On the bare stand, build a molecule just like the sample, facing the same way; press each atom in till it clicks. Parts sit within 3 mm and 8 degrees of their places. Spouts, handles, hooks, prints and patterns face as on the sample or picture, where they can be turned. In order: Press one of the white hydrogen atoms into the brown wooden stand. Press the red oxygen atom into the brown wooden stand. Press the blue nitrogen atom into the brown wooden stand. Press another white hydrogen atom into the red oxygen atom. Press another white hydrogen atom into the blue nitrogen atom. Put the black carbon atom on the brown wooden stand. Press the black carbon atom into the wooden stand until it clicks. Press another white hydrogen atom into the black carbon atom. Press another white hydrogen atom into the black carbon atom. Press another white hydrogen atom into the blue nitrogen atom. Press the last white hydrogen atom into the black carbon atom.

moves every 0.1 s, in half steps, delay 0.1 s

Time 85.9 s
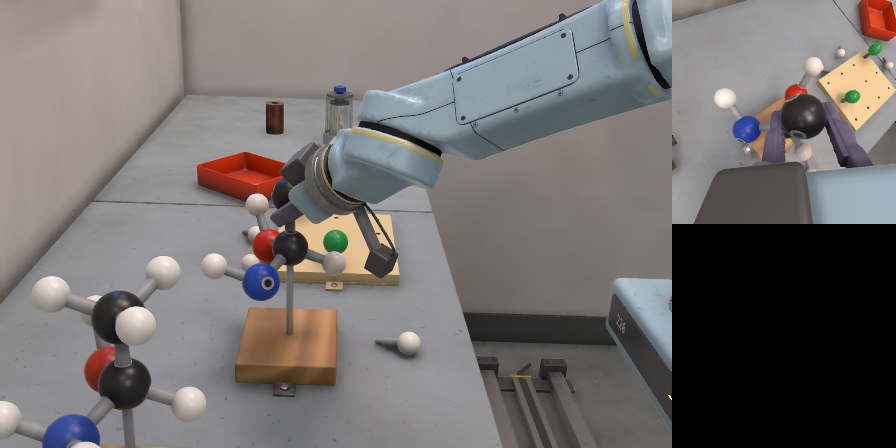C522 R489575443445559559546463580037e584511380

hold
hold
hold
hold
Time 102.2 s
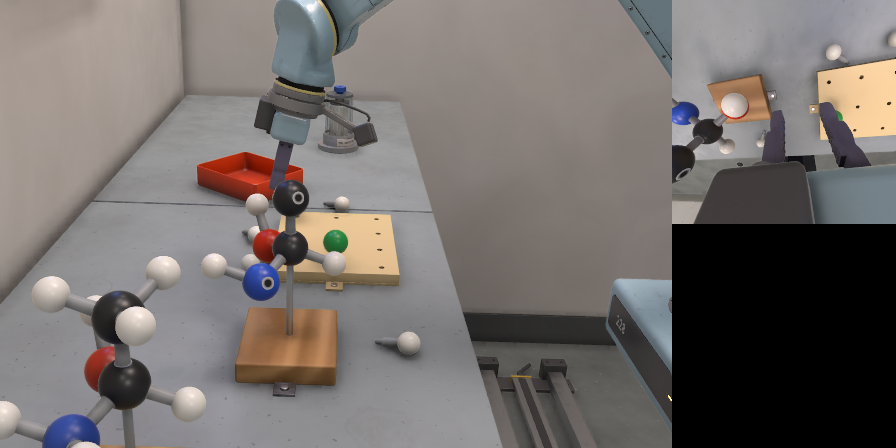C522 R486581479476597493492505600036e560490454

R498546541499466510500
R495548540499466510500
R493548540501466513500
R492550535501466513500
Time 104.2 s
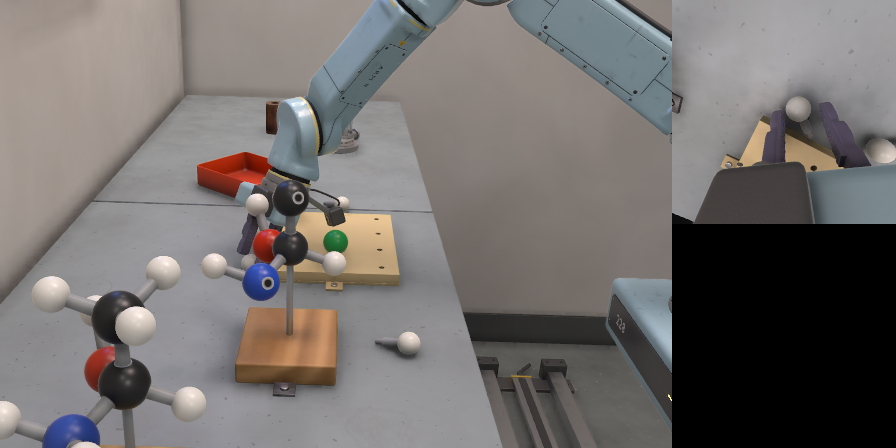C522 R478616496467592477438497579036e548512486

R494510500
hold
hold
R500500500500500500464
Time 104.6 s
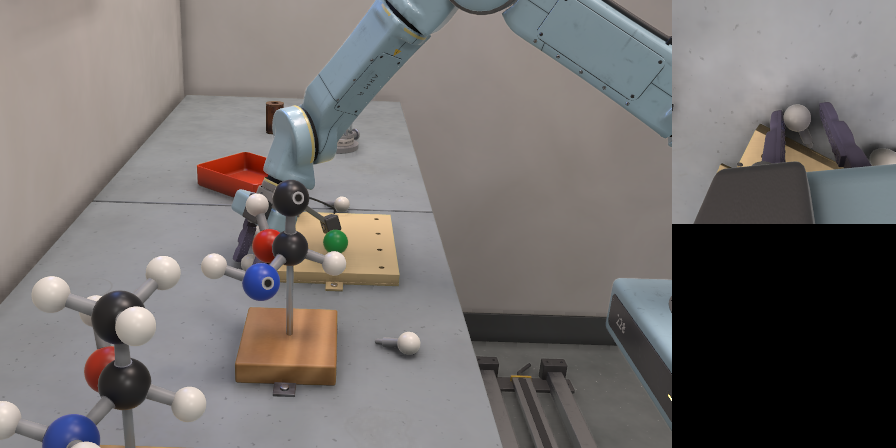C522 R477617496467592477438497579036e547513486

hold
hold
hold
hold
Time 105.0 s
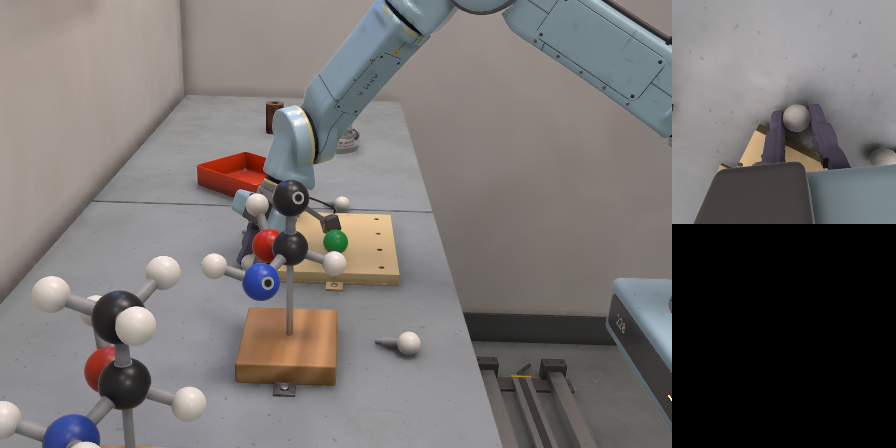C522 R477617496467592477438497579025e547513486

hold
hold
hold
R494484500500502500500
R490466497498504499500
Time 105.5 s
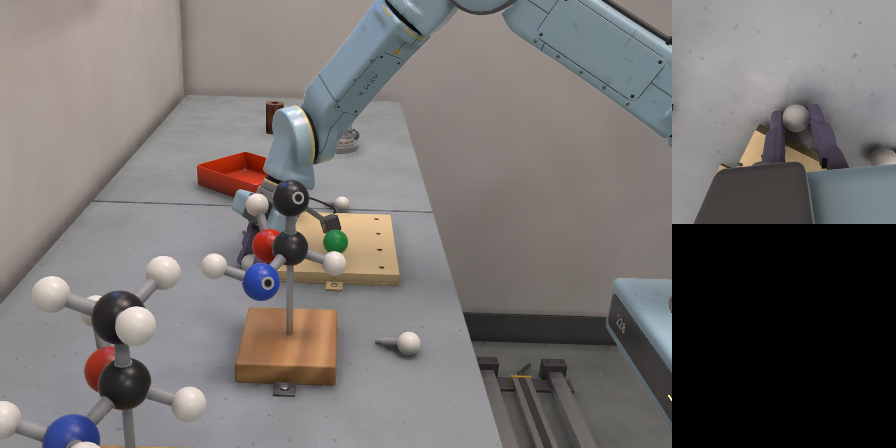C522 R477617496467592477438497579024e547513485

R487448488496512501500
R487434480494520500500
R489424468492526500500
R491422460490530499500
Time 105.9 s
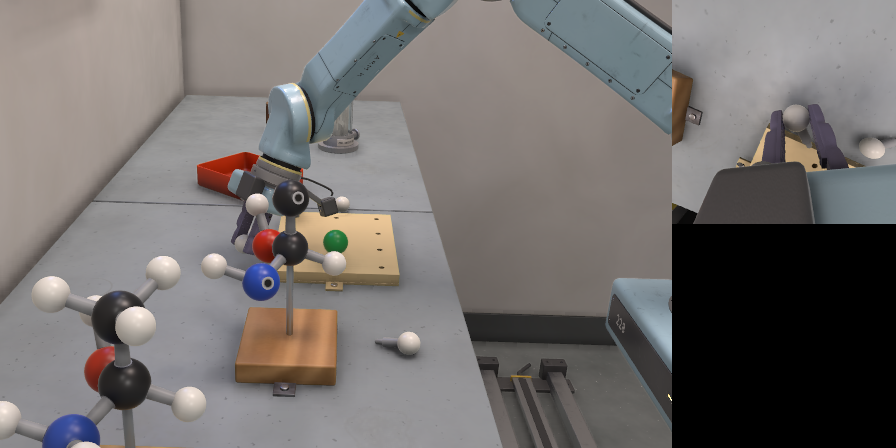C522 R474605493464591478447500585024e550505479

R492420454490532499500
R493418452490532499500
R494418448490530499500
R498424443490528499500e529460436
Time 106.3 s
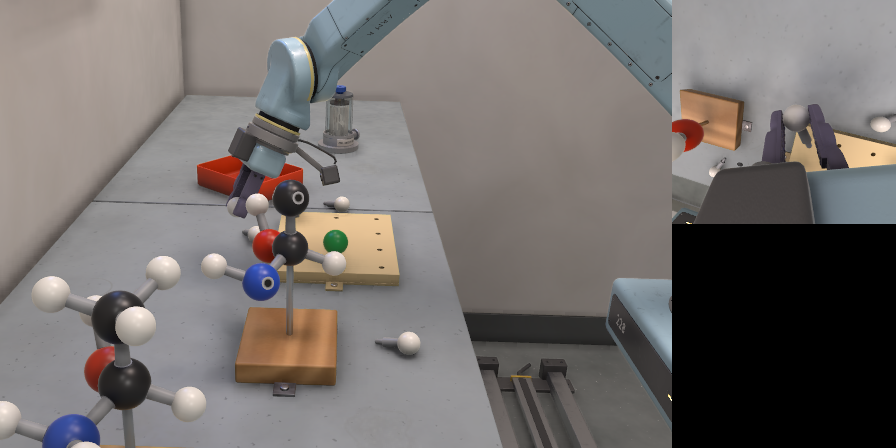C522 R472587483459589480469507595024e557495467

R498430435490528499500
R501438425490528499500
R506454416490530499500
R508466409492528500500
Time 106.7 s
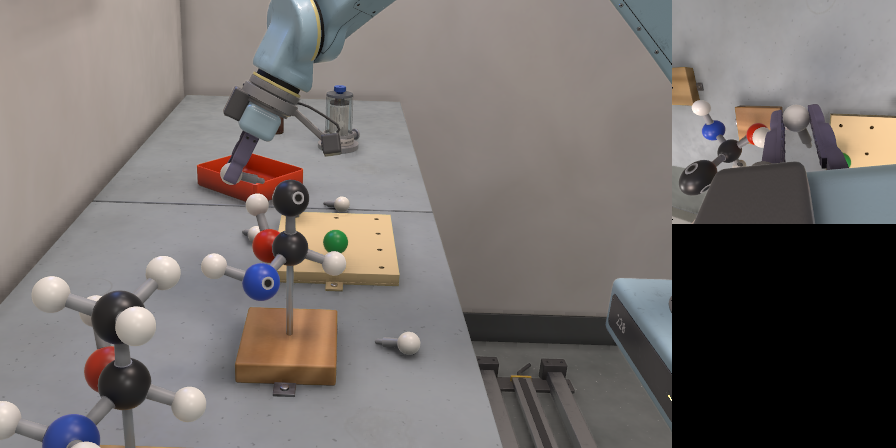C522 R472573468455587482490515598024e563488453

R504468407492526500500
R503464411492526500500
R501468425494522500500
R499476437496516501500
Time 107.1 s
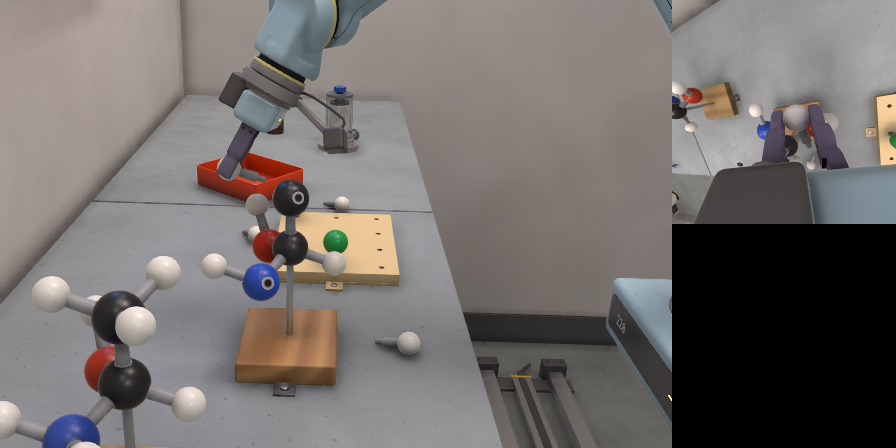C522 R473565449452586486510521597024e569484439

R499496460496510499500
R502512478
R502512492
R501504496
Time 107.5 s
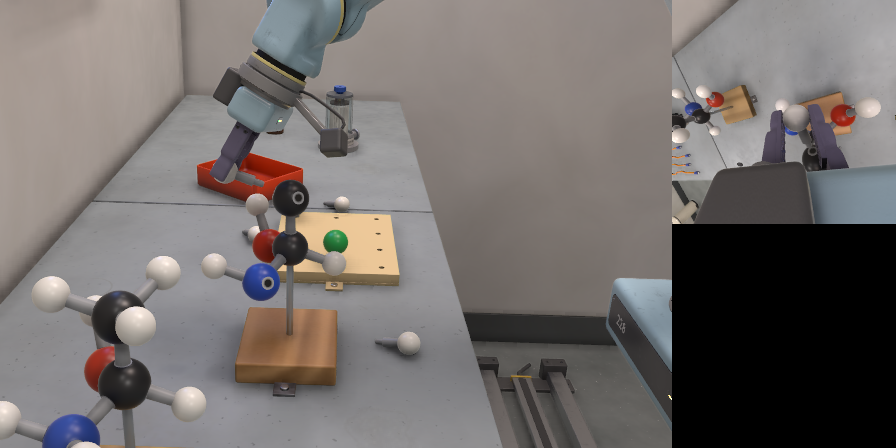C522 R473565442451586487516523596024e570485435

hold
hold
R503502503
R507502504
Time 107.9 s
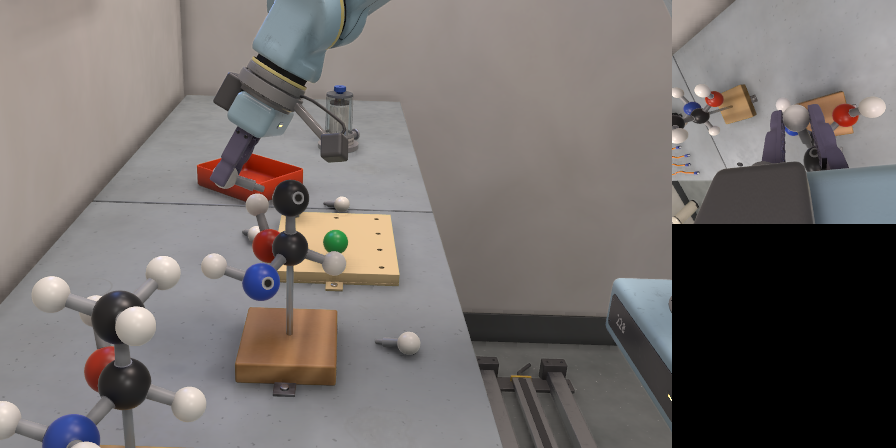C522 R473565441451586487516523596024e570485435

R512504503
R512504501
R513504499
R513504499
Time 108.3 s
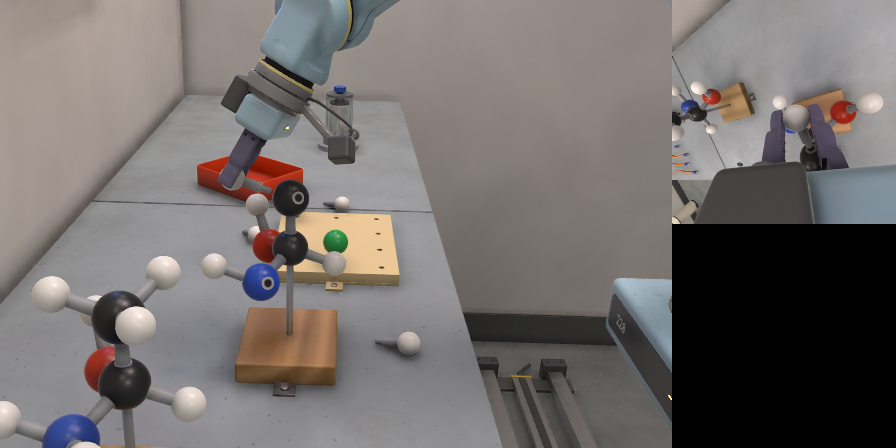C522 R475566442451586487516523596024e571483436

R513504499
R513504499
R515504500
R515504500
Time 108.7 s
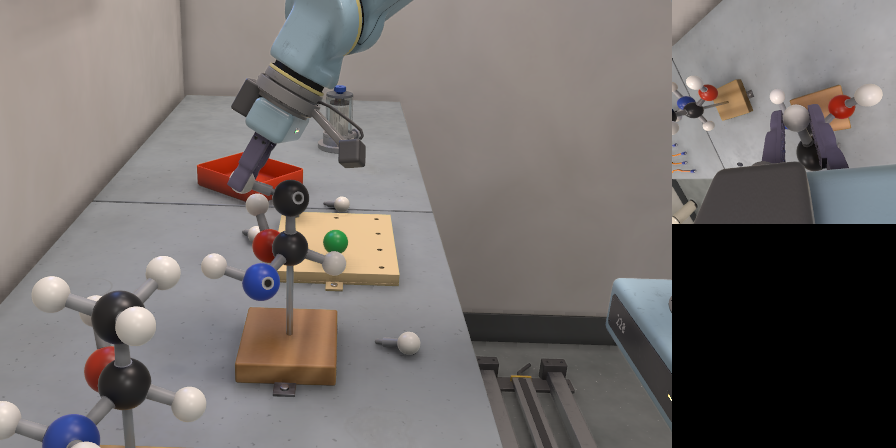C522 R478567442451586487516523596024e573482437

R515506498
R521508500
R523508498
hold
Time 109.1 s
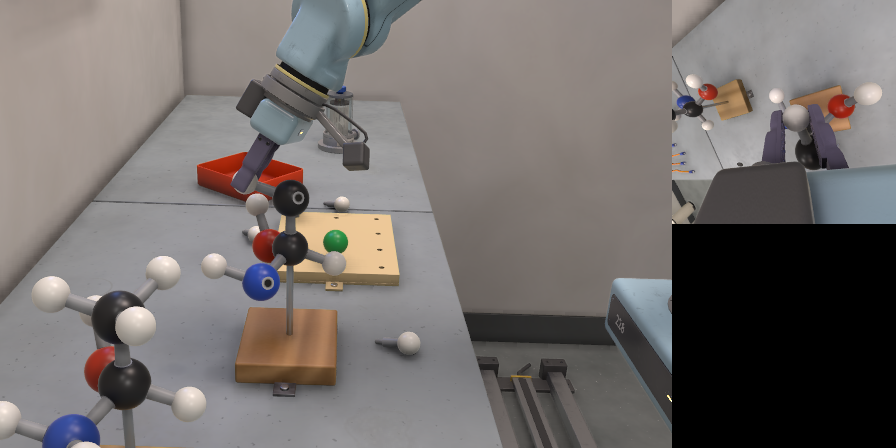C522 R478567442449585487514523596024e574481438

R515506500
R506504500
R501502498
R498500499
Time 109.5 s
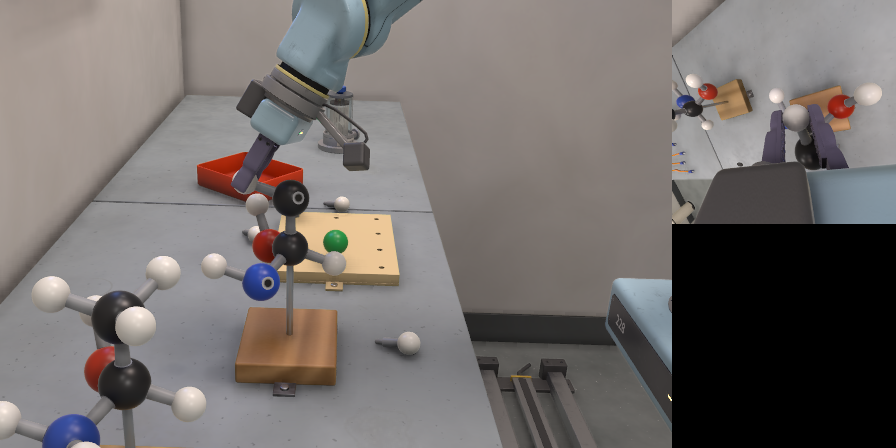C522 R478567442450585487515523596024e573482437

hold
hold
R498500499500502500512
hold
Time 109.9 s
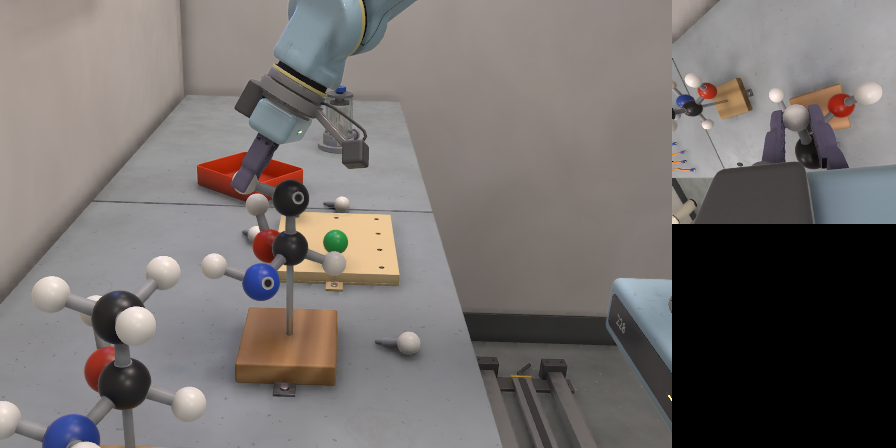C522 R478567442451586487515523596024e573482437

hold
hold
R500500500
R501498498
R501494496
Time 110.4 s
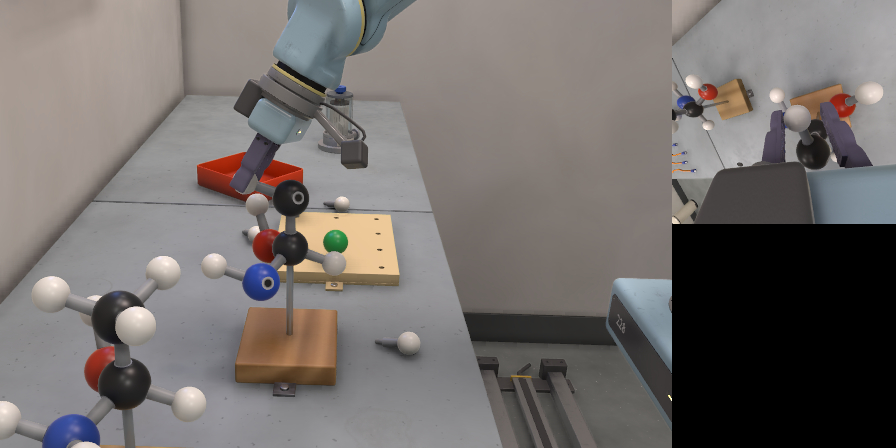C522 R478567442451586487516523596037e573482437

R507486498502494499500
R515480506507488498500
R517480521511480497500
R516484532514474496500
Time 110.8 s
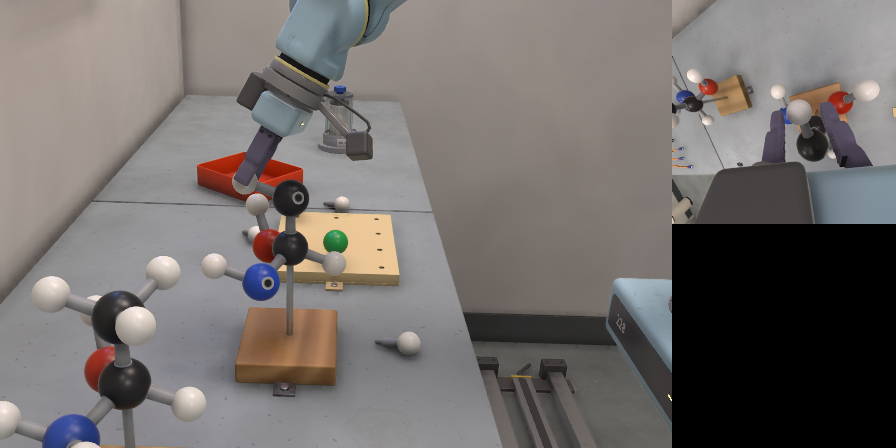C522 R480564442453587487510520598037e575480438

R511494543516470494500e499498518
R507500548516466494500e490504520
R504506551517466492500e486506525
R504510551519468493500e484506527
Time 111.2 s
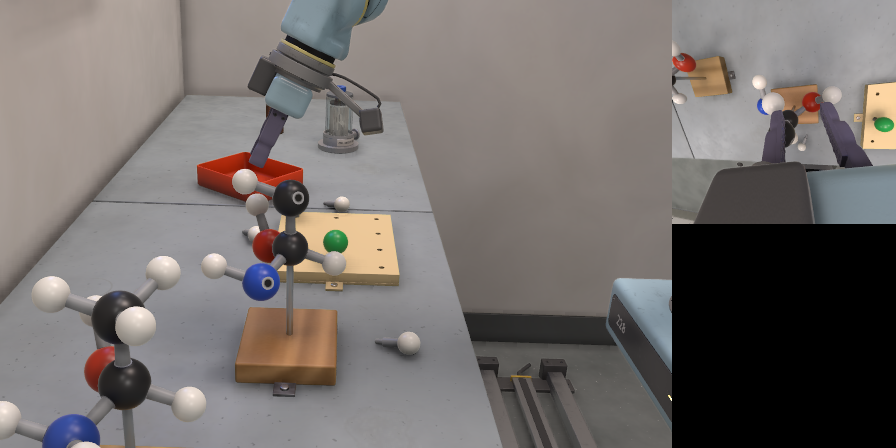C522 R483563451460591487487508599037e574481443

R503514549518466495500e483508524
R501516548516466494500
R500518550516466494500
R501520548518468495500
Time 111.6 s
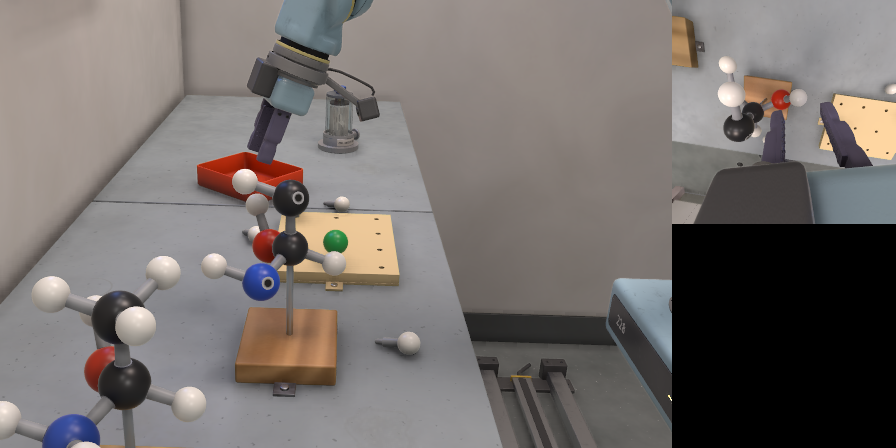C522 R483566462467594490463496593037e570483448

R501524548518468495500
R499524546519466493500
R499526546517466492500
R498528543516468494500
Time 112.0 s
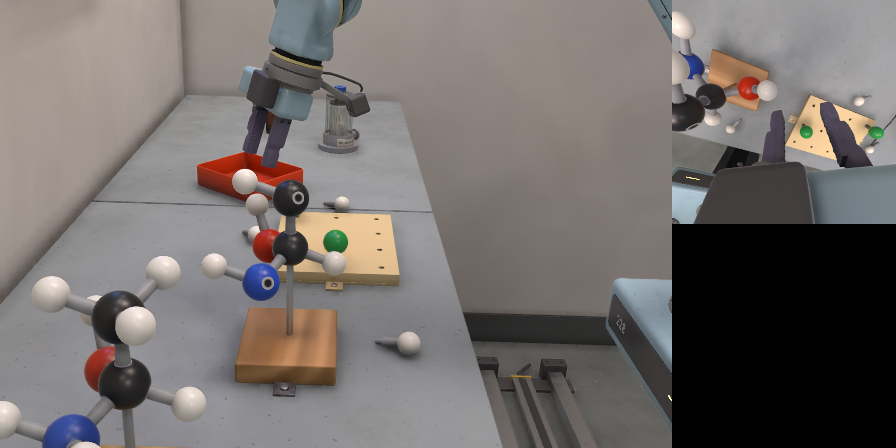C522 R483571472474596496440487579037e565486453

R498528543518468495500
R500530544518466495500
R498530543516466494500
R498530543516468494500
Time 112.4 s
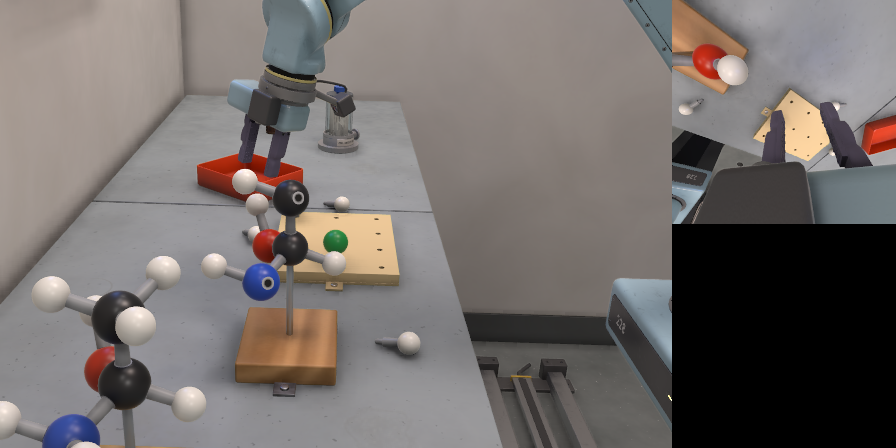C522 R483577482478598502422481560037e561489457

R498530543518468495500
R500530542518468495500
R500530544518466495500
R498530543518466495500
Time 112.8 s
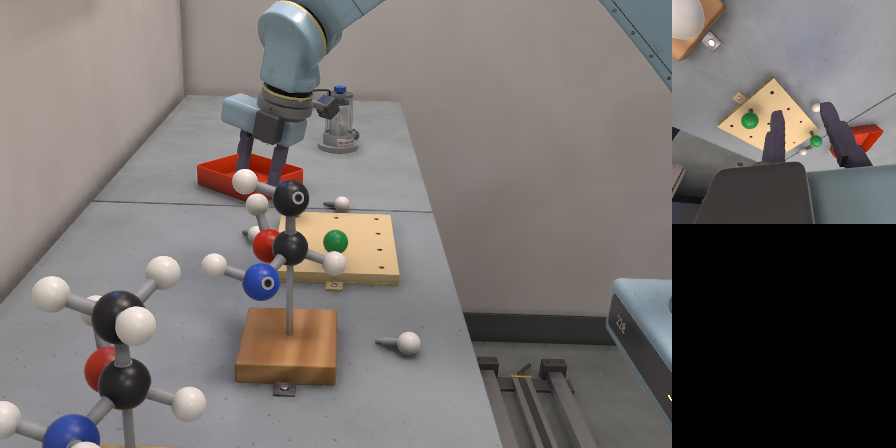C522 R483584491481598510409479536037e557493461

R498530543518468495500
R498528543516468494500
R498530543517466492500
R498528543518466495500
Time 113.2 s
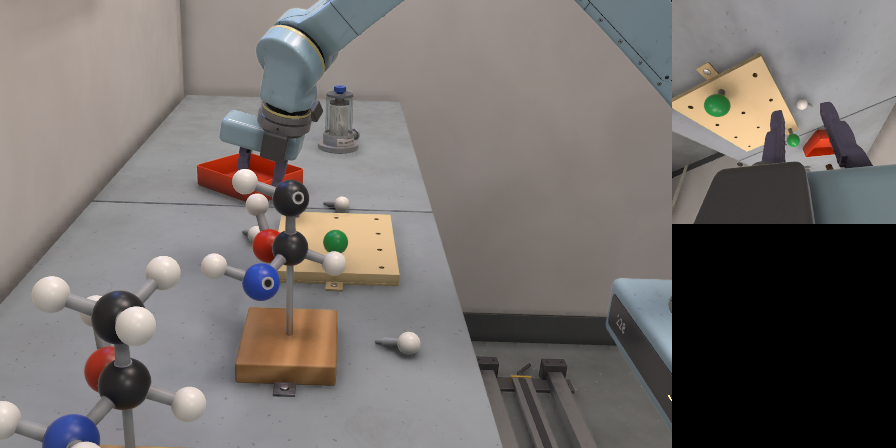C522 R483590501482597518402480510037e554497465

R498528543518466495500
R500528544518468495500e487518511
R498530543518466495500e485520510
R498530541518466495500
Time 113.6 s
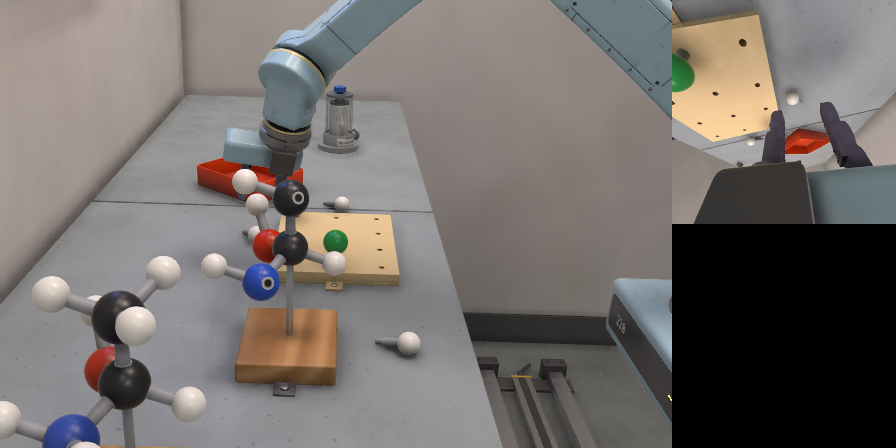C522 R483596510481594527403485482037e551501468

R499528546518468495500
R500528544516468494500
R497528539516468494500
R498524535514472496500
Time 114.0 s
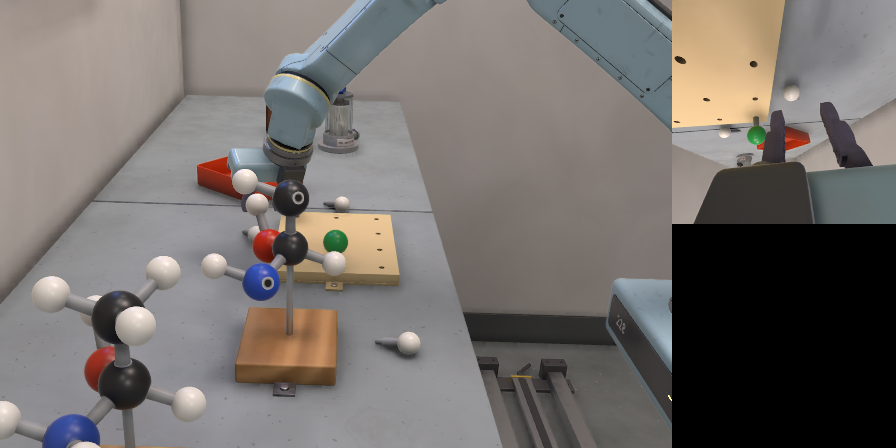C522 R482602519478592534410494457037e549505472

R496524528511478497500
R496520520507486498500
R498512508504494499500
hold
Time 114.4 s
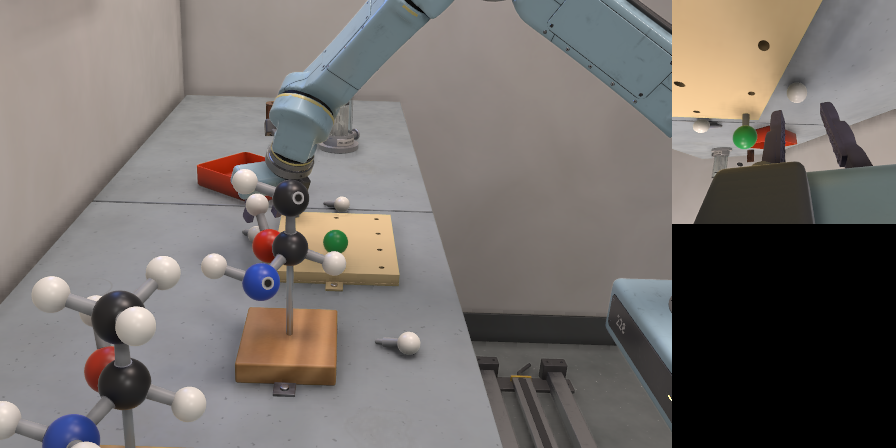C522 R482607525475590537417500445037e547508474

hold
hold
R496510505
R493520510
